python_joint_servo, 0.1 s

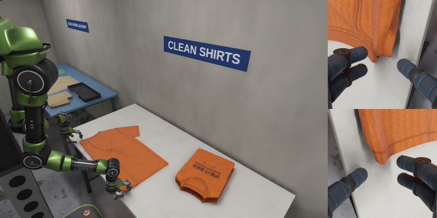R joints 32 -23 94 -6 -80 -31, 300 -326 35, 49 1 -87, 87 1 49, 34, tips 0 -26 145, 12 25 147, -12 25 146. L joints 37 -23 95 -6 -80 -35, 289 342 38, 49 0 -87, -87 -1 -49, 34, tips 0 26 145, 12 -25 147, -12 -25 147. Torso joints 828. Base. Camera -39 -1034 1017, 59 64 -50, 74 -68 -1
right.servo_j([0.557, -0.396, 1.640, -0.099, -1.404, -0.546])
right.gripper.move(0.034)
right.move_thumb(0.000, -0.026, 0.145)
right.move_index(0.012, 0.025, 0.147)
right.move_middle(-0.012, 0.025, 0.146)
left.servo_j([0.649, -0.399, 1.650, -0.109, -1.401, -0.618])
left.gripper.move(0.034)
left.move_thumb(0.000, 0.026, 0.145)
left.move_index(0.012, -0.025, 0.147)
left.move_middle(-0.012, -0.025, 0.147)
torso.move(0.828)
base.move(0.000, 0.000, 0.000)

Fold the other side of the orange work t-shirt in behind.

right.servo_j([0.576, -0.354, 1.677, -0.149, -1.552, -0.560])
right.move_thumb(0.000, -0.027, 0.145)
right.move_index(0.012, 0.026, 0.147)
left.servo_j([0.660, -0.356, 1.685, -0.162, -1.547, -0.625])
left.move_thumb(0.000, 0.027, 0.145)
